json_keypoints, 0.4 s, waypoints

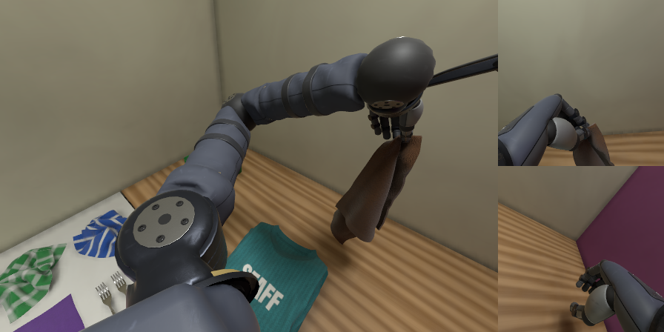R 421 -321 197, 26 -4 -97, 96 -13 26, 28, tips 15 25 124, 21 69 126, 4 68 125, -13 69 122, -28 71 109. L 520 242 511, 47 -15 -87, -73 -63 -28, 0, tips 18 -39 124, 22 -51 126, 3 -47 126, -13 -47 122, -28 -49 109. Base. Head 63 39. Camera 89 77 706, 35 69 -63, 89 -45 0
{"right": {"points": [389.7, -315.6, 312.6, 397.4, -317.4, 190.5, 443.8, -323.7, 203.1], "thumb": [15.1, 25.1, 124.2], "index": [20.7, 68.6, 125.8], "middle": [3.8, 68.5, 125.3], "ring": [-12.6, 68.8, 121.9], "little": [-27.7, 70.8, 109.3]}, "left": {"points": [463.9, 259.6, 615.4, 512.6, 235.6, 507.9, 527.1, 248.1, 513.5], "thumb": [17.7, -39.1, 124.1], "index": [22.0, -50.9, 125.9], "middle": [3.4, -47.0, 125.6], "ring": [-13.0, -46.9, 122.0], "little": [-27.6, -48.8, 109.3]}, "base": [0.0, 0.0, 0.000], "head": [1.099, 0.682]}

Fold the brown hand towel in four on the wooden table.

{"right": {"points": [389.5, -315.9, 312.5, 397.3, -317.6, 190.4, 443.5, -323.9, 203.0], "thumb": [15.2, 24.8, 124.3], "ring": [-12.7, 68.4, 122.0], "little": [-27.7, 71.1, 109.4]}, "left": {"points": [498.1, 197.2, 608.1, 536.3, 176.5, 495.8, 552.2, 187.5, 500.9], "thumb": [20.3, -77.7, 102.3], "index": [18.0, -26.5, 113.3], "middle": [5.7, -35.2, 118.3], "ring": [-13.0, -46.8, 122.0], "little": [-27.5, -48.8, 109.3]}}
